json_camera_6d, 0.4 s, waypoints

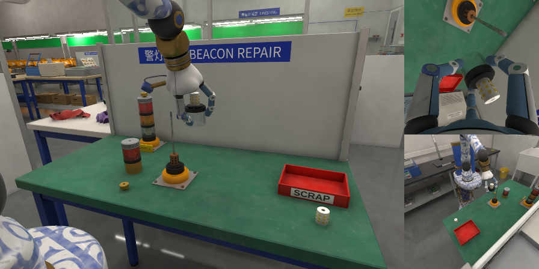R -24 -53 664, 20 72 66, 34 -68 64, 51, tips 0 -25 146, 33 19 146, -33 18 146. Base. Camera 389, -3 -94 -33
{"arm": {"position": [-0.024, -0.053, 0.664], "rotation": [-0.918, -0.100, 0.384, 0.344, -0.683, 0.645], "gripper": 0.051, "thumb": [0.000, -0.025, 0.146], "index": [0.033, 0.019, 0.146], "middle": [-0.033, 0.018, 0.146]}, "base": [0.000, 0.000, 0.000]}

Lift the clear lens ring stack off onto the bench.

{"arm": {"position": [0.045, 0.075, 0.678], "rotation": [-0.914, -0.100, 0.393, 0.353, -0.675, 0.648], "gripper": 0.036, "thumb": [0.000, -0.016, 0.142], "index": [0.018, 0.013, 0.142], "middle": [-0.017, 0.010, 0.141]}, "base": [0.000, 0.000, 0.000]}
